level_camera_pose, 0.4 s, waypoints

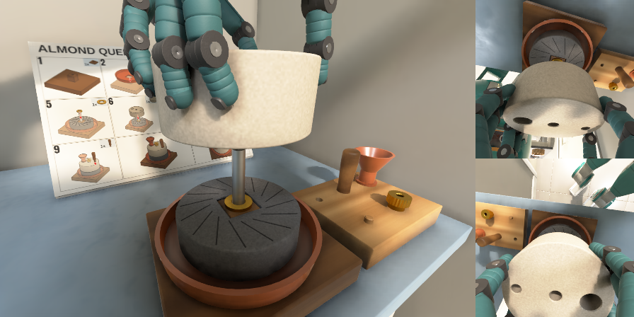R 24 -4 161, 10 100 1, -77 8 -63, 104, tips 0 -62 147, 12 51 148, -12 67 147. L -26 -3 221, 30 88 -37, 77 0 64, 110, tips 0 65 146, 12 -57 147, -12 -68 147. Base. Head 8 22. Camera 1004, 0 37 93, 100 0 0
R506499290510600501423508437104t500500500i500500500m500500500 L493499305530588463577500564110t500500500i500500500m500500500 B500500500 E500500

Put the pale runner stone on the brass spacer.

R505499292509600503422509437089t500529502i500479499m500475504 L496499303530587461578501562095t500466501i500527500m500528503
